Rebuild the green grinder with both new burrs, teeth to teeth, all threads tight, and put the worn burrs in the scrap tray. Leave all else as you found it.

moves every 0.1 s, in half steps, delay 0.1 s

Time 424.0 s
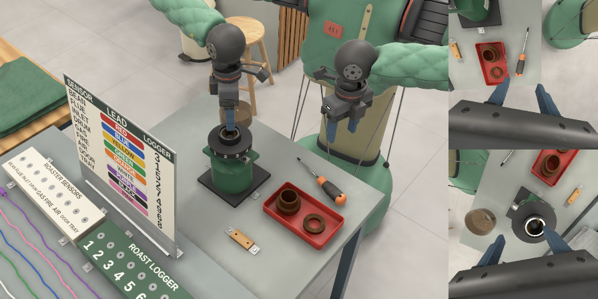C546 R494692464500600499508499400078e424626569 L561694443500600500587500549054e683631413

R507516613502418500500e472536570
R508524607502418500500e473542568
R507538601502418500500e474550564
R506560587500418500500e478556553
R505576570502420500500e479560537
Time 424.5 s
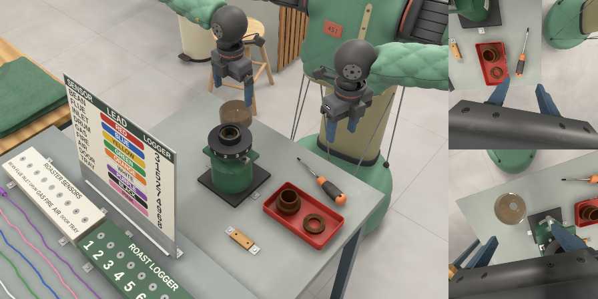C546 R495698491500600499573500432110e417635589 L560694443500600500587500549054e683631413

R504574542502440500500e486552512
R503560517502462500500e491538494
R503534505500482500500e496522491
hold
R502498502
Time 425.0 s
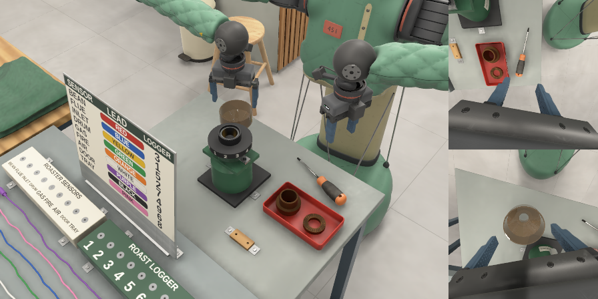C546 R496715501500600500596500472110e413646595 L560694443500600500587500549054e682631413

hold
hold
R502498500
R504498499
hold
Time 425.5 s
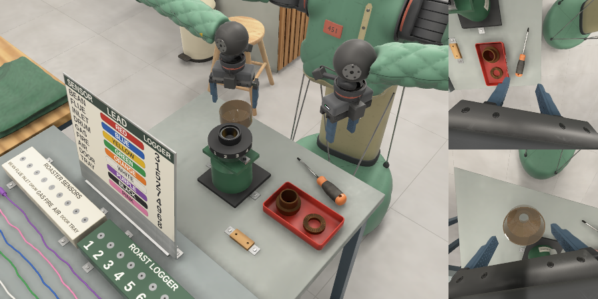C546 R496715501500600500596500472110e413646595 L560694443500600500587500549054e682631413

hold
hold
R502522500
R502546500
R502560502
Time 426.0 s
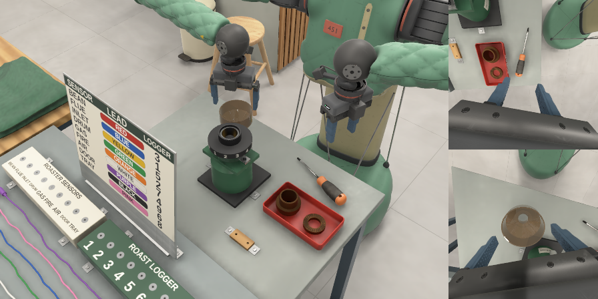C546 R496718501500600500596500472110e413647594 L560694443500600500587500549054e683631413

R502556502e497526485
R504544503
R504530503
R502514502
hold
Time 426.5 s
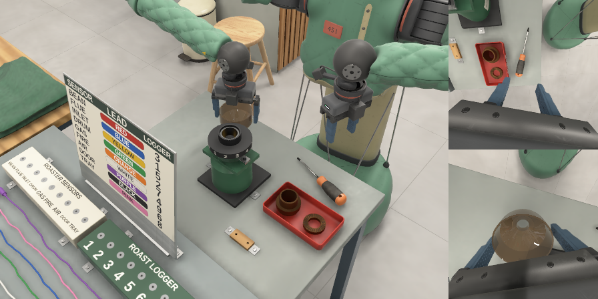C546 R497730501500600500596500472110e412653592 L560694443500600500587500549054e683631413

hold
R502498500500500500497
hold
R502496500500500500497
R500496500500500500497
hold
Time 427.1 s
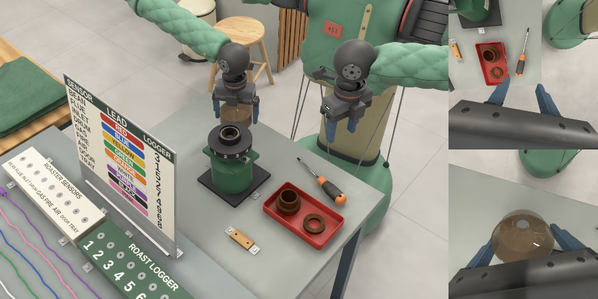C546 R497730501500600500596500472107e412653591 L560694443500600500587500549054e683631413

R502498502500500500497
hold
R502498502500500500497
hold
R502498502500500500497
hold
R502498500500500500497
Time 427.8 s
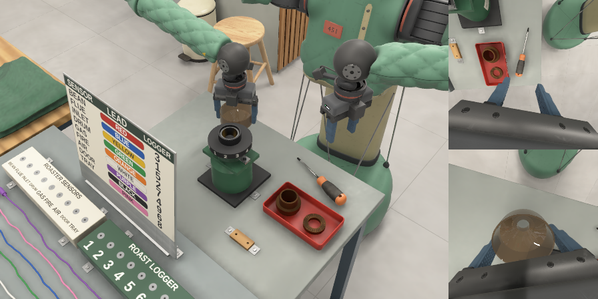C546 R497730501500600500596500472100e412653591 L560694443500600500587500549054e683631413

hold
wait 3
R500476502
R500450500
R501422494e506464503
R501402486e511454494
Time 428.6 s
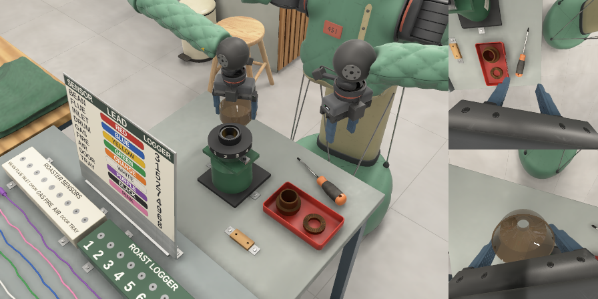C546 R496724501500600500596500472100e412651592 L560694443500600500587500549054e683631413

R501394472e511452486
R500396459e513456472
R498406447e516458460
R496410436e517460452
R495416430e518464446
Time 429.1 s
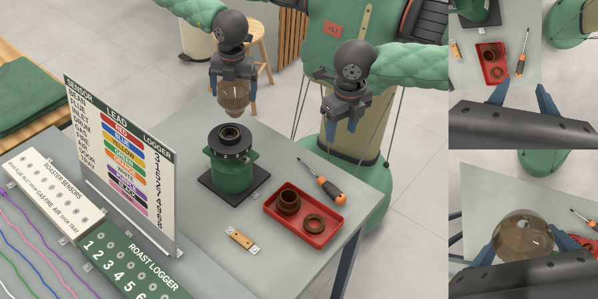C546 R496699490500600500596500472100e416639589 L560694443500600500587500549054e683631413

R496420424e522466439
R495424418e525466433
R496428414
R496436416
R494442415
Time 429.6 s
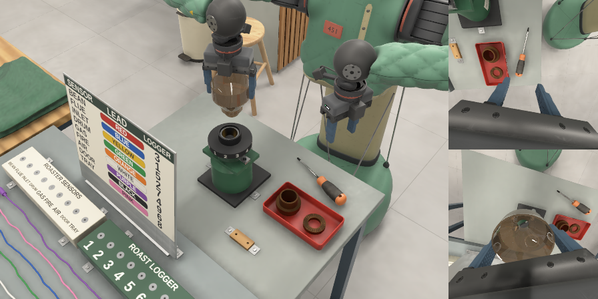C546 R494680469500600500596500472100e422629574 L560694443500600500587500549054e683631413

R496470426
R497498442e516502448
R498524467e509510463
R498532489
R500524502
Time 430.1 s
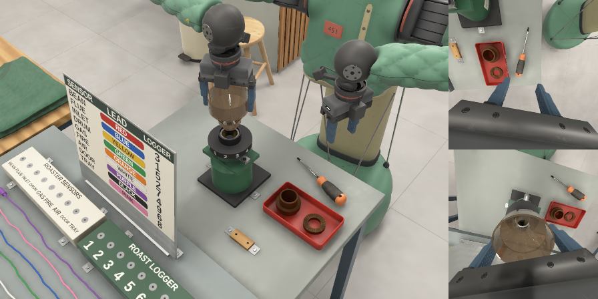C546 R493678454500600500596500472100e426626561 L560694443500600500587500549054e683631413

R499506504
hold
hold
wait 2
R499496504
R499496506
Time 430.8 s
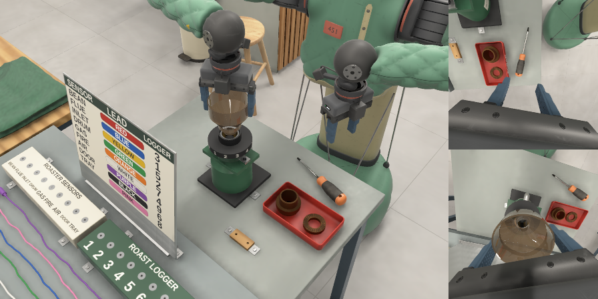C546 R493680454500600500596500472100e426628561 L560694443500600500587500549054e683631413

hold
hold
hold
R499504504
R499510504
R499514504
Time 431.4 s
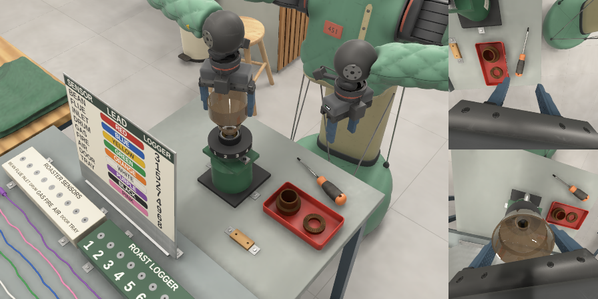C546 R493681454500600500596500472100e426628561 L560694443500600500587500549054e683631413

R499512504
hold
hold
hold
R500504502
R500512502
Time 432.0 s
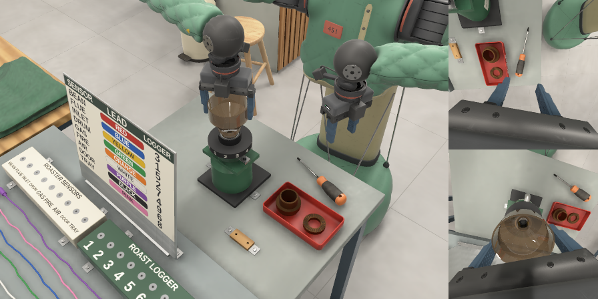C546 R493683454500600500596500472100e425629561 L560694443500600500587500549054e683631413

R499514504
R501510504500500500510
hold
hold
hold
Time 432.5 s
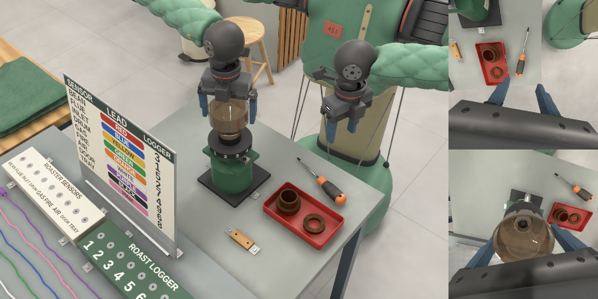C546 R493686454500600500596500472110e425631561 L560694443500600500587500549054e683631413

R500498502
hold
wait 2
R500474502
R499448504e509480498
R498430512e509472506
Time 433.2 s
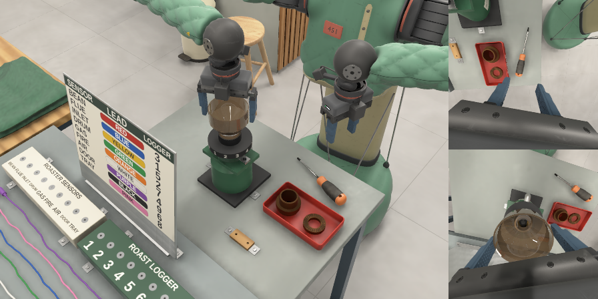C546 R492684454500600500596500472110e425630561 L560694443500600500587500549054e683631413

R491426525e503478519
R475446556e487496548
R457472586e473510578
R448494600e466524593
R448502604e467530600
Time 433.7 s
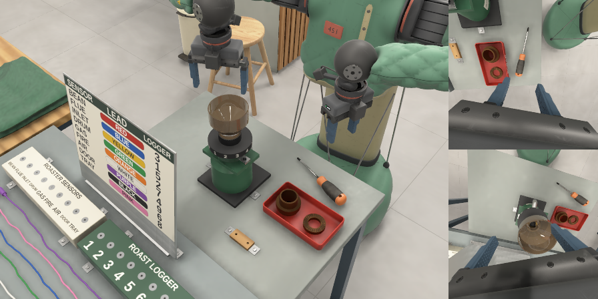C546 R487671467500600500596500472110e423626573 L560694443500600500587500549054e683631413

R452508605e473532601
R452506605
R452506601
R453506599
R462504580
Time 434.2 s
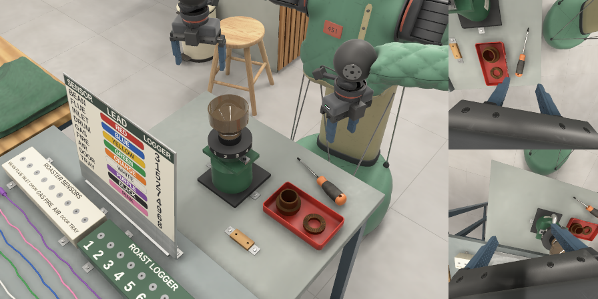C546 R474673494500600499596500472110e416634602 L560694443500600500587500549054e683631413

R473502558
R488500532e499510528
R498498512
hold
hold
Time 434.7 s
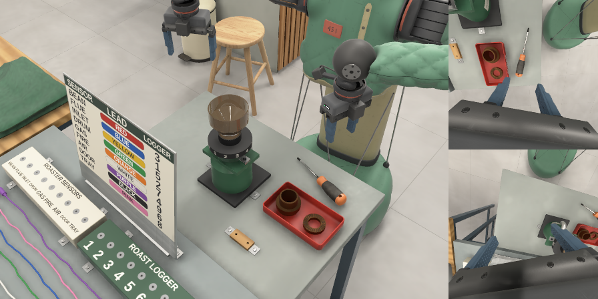C546 R468674505500600500596500472110e415640617 L560694443500600500587500549054e683631413

hold
hold
R504496501
hold
hold
hold
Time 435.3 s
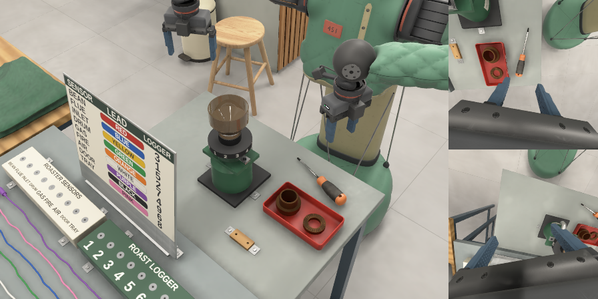C546 R469674505500600500596500472110e415639617 L560694443500600500587500549054e682631413

hold
hold
hold
hold
hold
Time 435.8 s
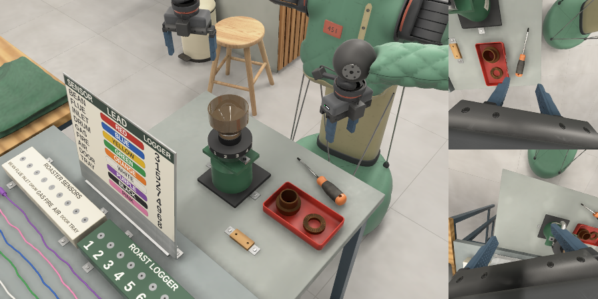C546 R469674505500600500596500472110e415639617 L560694443500600500587500549054e682631413

hold
hold
hold
hold
hold
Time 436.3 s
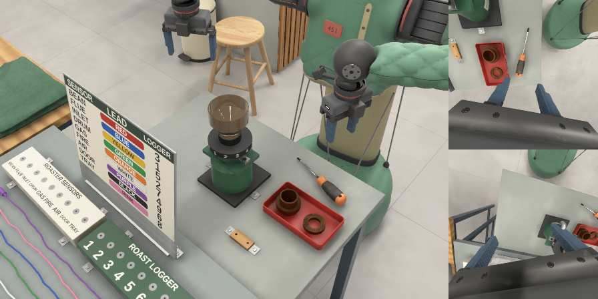C546 R469674505500600500596500472110e415639617 L560694443500600500587500549054e682631413

done
